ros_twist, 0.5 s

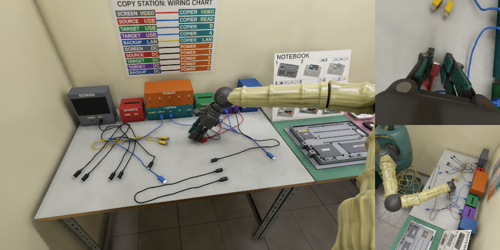R 716 -257 829, 16 47 -87, 95 -32 0, 26. Base. Head -18 40. Camera 131 -28 1413, 73 -24 -64, -31 -95 0

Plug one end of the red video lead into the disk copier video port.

twist: {linear: {x: 0.000, y: 0.003, z: 0.003}, angular: {x: 0.00, y: 0.00, z: -0.01}}
gripper: {position: 0.015}
cmd_vel: {linear: {x: 0.000, y: 0.000}, angular: {z: -0.002}}
head: {pan: 0.00, tilt: 0.00}
